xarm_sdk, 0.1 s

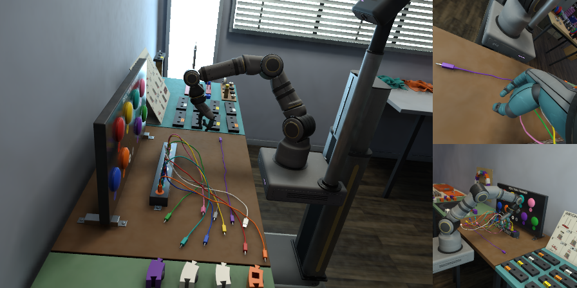R 434 -64 116, 15 -17 -97, -84 50 -22, 8, tips 13 25 105, 13 54 105, 6 37 62. Base. Camera 474 1201 734, -7 -88 -48, -99 2 12
arm.set_servo_cartesian([434.4, -64.0, 116.4, -167.5, -4.0, -121.9])
arm.set_gripper_position(87)
arm.move_thumb(12.7, 24.7, 104.6)
arm.move_index(12.9, 54.4, 105.4)
arm.move_middle(5.6, 36.7, 62.3)
base.move(0.0, 0.0, 0.0)

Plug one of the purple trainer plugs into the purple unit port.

arm.set_servo_cartesian([404.2, -81.8, 108.9, -168.0, -15.6, -116.3])
arm.set_gripper_position(94)
arm.move_thumb(12.8, 24.6, 104.7)
arm.move_index(12.6, 54.7, 105.4)
arm.move_middle(5.6, 36.7, 62.4)
base.move(0.1, 0.0, 0.0)
